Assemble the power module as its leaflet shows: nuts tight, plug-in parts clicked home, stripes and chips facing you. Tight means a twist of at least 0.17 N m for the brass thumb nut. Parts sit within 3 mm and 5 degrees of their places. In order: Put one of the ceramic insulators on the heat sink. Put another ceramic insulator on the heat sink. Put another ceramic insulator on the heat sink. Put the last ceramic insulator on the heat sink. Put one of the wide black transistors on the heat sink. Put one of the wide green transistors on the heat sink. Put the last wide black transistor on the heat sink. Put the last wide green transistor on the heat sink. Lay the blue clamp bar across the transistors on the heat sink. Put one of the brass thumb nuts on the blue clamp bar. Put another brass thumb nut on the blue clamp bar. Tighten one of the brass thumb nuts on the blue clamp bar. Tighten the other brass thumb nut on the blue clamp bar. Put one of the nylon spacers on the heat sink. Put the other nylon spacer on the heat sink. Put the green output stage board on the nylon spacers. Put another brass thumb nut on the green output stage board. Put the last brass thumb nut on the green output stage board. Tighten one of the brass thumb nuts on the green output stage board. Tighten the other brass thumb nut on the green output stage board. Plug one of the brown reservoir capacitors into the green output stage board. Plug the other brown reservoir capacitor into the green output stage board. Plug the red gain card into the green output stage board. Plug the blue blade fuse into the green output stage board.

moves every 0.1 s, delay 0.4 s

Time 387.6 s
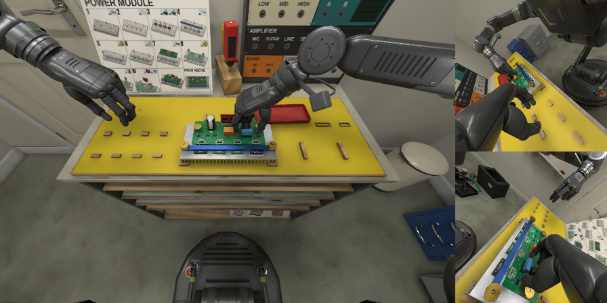C558 R515581320498600500400498499022t515521624i515573626m506543573r490541564l478540557e608529286 L435566317500600500402500517034t515478624i524429625m507429625r490460566l479461560e374533260 E500545

Rr500499501e499498500
R501497499
R500490499
R502482499
R506472499
R516467499e508489490
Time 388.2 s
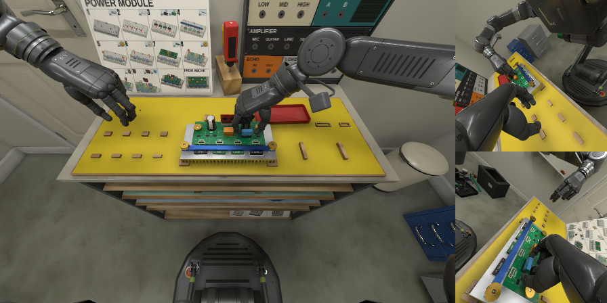C558 R515582321498600500400498499022t515521624i515573626m506543574r490540566l479540559e608529286 L435566317500600500402500517034t515478624i524429625m507429625r490460566l479461560e374534260 E500545

R529467497e515490482
R541473496
R548482495500500499500
R552489496
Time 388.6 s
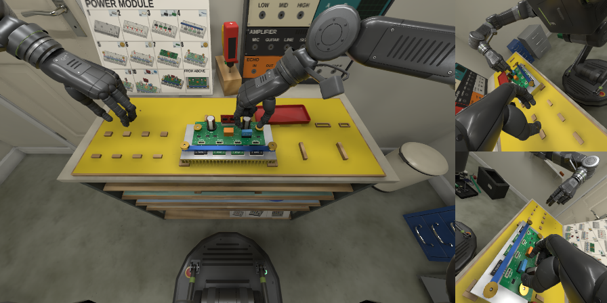C558 R517573321498600500400498499022t515521624i515573626m506543574r490540566l479540560e608527285 L435566317500600500402500517034t515478624i524429625m507429625r490460566l479461560e374533260 E500545

R551492496e523509474
R551494495e521507473
R551494495500500499500e519508474
R550496496e515509478
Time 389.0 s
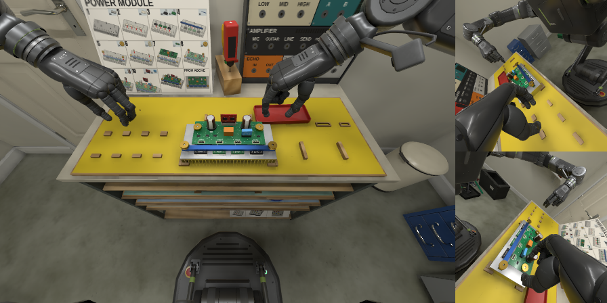C558 R534563319499600500400499499022t515521624i515573626m506543574r490540566l479540560e617525275 L435566317500600500402500517034t515478624i524429625m507429625r490460566l479461560e374533260 E500545

R549500496e514511478
R539506497500500499500e511511483
R522512498e506508490
R509512498
